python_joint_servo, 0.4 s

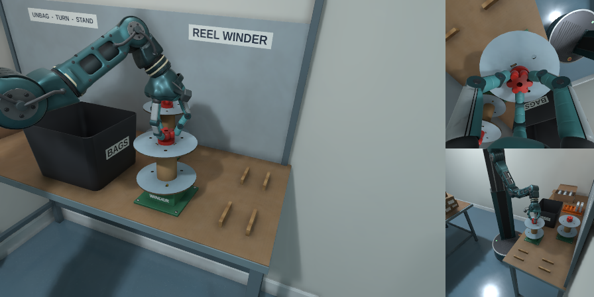R joints -26 31 88 -24 -86 -146, 555 178 221, 0 0 -100, -97 24 0, 37, tips 0 -27 154, 22 13 153, -24 14 153. Torso joints 797. Base. Camera 389 -454 514, 42 78 -46, 89 -44 8
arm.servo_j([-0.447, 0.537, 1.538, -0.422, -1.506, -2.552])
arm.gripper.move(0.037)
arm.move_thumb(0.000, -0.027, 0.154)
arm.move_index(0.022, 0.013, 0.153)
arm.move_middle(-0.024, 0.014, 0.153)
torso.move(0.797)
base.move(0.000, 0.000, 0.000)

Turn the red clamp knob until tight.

arm.servo_j([-0.482, 0.587, 1.436, -0.610, -1.639, -2.211])
arm.gripper.move(0.018)
arm.move_thumb(0.000, 0.002, 0.137)
arm.move_index(-0.009, -0.006, 0.131)
arm.move_middle(0.009, -0.006, 0.130)
